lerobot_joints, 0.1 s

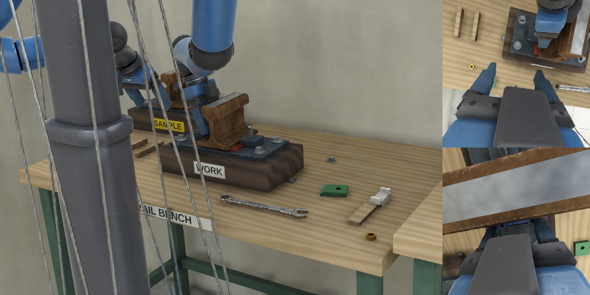R joints -50 25 63 -12 -102 139, 404 97 122, 0 -32 -95, -100 0 0, 65. L joints -33 -48 142 -18 -68 38, 260 176 220, 52 1 -85, 2 -100 0, 80. Torso joints 812. Base. Camera -892 -899 631, 75 57 -33, 58 -81 -8
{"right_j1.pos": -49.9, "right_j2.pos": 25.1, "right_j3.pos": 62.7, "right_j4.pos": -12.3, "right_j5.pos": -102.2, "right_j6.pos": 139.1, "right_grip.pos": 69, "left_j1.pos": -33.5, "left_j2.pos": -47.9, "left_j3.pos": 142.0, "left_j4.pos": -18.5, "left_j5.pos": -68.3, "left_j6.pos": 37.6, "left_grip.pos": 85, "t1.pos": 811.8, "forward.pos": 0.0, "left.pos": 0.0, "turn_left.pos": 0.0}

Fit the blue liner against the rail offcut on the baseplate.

{"right_j1.pos": -49.9, "right_j2.pos": 25.1, "right_j3.pos": 62.3, "right_j4.pos": -12.2, "right_j5.pos": -101.9, "right_j6.pos": 139.1, "right_grip.pos": 60, "left_j1.pos": -33.4, "left_j2.pos": -47.9, "left_j3.pos": 141.9, "left_j4.pos": -18.5, "left_j5.pos": -68.3, "left_j6.pos": 37.6, "left_grip.pos": 85, "t1.pos": 811.7, "forward.pos": 0.0, "left.pos": -0.1, "turn_left.pos": 0.0}
